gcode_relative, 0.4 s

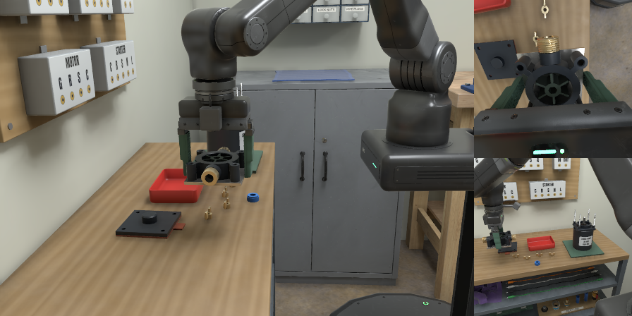R 517 386 118, 0 0 -100, -99 10 0, 94. Camera 439 1136 370, 6 -95 -30, -100 -5 -3

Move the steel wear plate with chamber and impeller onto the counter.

G91 G1 X-1.4 Y37.7 Z-63.8 A0.0 B0.0 C0.0 S83.7
